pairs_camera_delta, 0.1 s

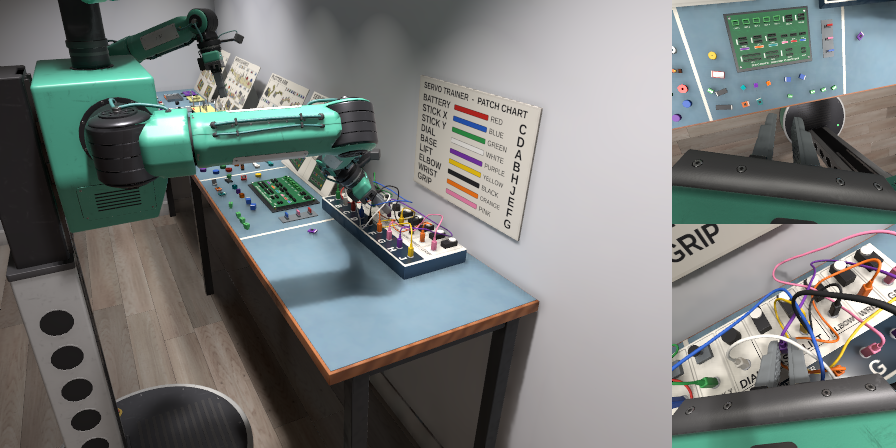R 140 -45 1409, 70 61 36, 8 45 -89, 10. L -344 -398 1540, 22 92 32, 12 30 -95, 19. Base. Camera 669, 0 -90 -44

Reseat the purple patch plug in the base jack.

R: position x=+9 y=-9 z=+13 rotation rx=+0.1 ry=-0.1 rz=-0.1 grip=-10 | L: position x=+0 y=+0 z=+1 | base forward=+0 left=+0 turn_left=+0.0
